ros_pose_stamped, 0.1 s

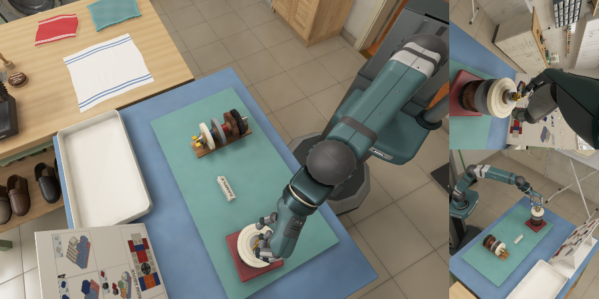R 733 -34 1080, 27 -43 -86, 84 54 0, 22, tips 15 22 123, 16 74 125, 6 43 73. Base. Camera 820 -22 1647, -31 -34 -89, -67 74 -4
pose: {position: {x: 0.7325, y: -0.0338, z: 1.0803}, orientation: {x: 0.463, y: 0.845, z: -0.129, w: 0.232}}
gripper: {position: 0.0217}
thumb: {thumb_x: 0.0155, thumb_y: 0.0222, thumb_z: 0.1233}
index: {index_x: 0.0156, index_y: 0.0744, index_z: 0.1249}
middle: {middle_x: 0.0064, middle_y: 0.0434, middle_z: 0.0726}
base: {forward: 0.0000, left: 0.0000, turn_left: 0.000}

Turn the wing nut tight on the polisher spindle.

pose: {position: {x: 0.7357, y: -0.0295, z: 1.0794}, orientation: {x: 0.455, y: 0.847, z: -0.130, w: 0.242}}
gripper: {position: 0.0060}
thumb: {thumb_x: 0.0160, thumb_y: 0.0330, thumb_z: 0.1220}
index: {index_x: 0.0163, index_y: 0.0632, index_z: 0.1235}
middle: {middle_x: 0.0064, middle_y: 0.0434, middle_z: 0.0696}
base: {forward: -0.0001, left: 0.0000, turn_left: 0.001}
